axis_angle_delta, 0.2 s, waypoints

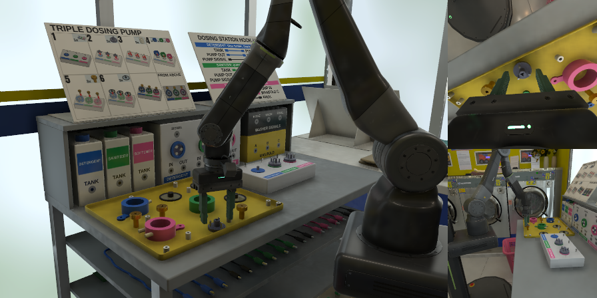R 462 48 38, 1 0 -100, 67 75 0, 57. Base. Camera 93 826 418, 40 -88 -24, -91 -42 1

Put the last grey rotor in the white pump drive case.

position: 0.0 0.0 -2.0; rotation: -0.31 0.56 0.77 0.7
base: 0.0 0.0 0.0
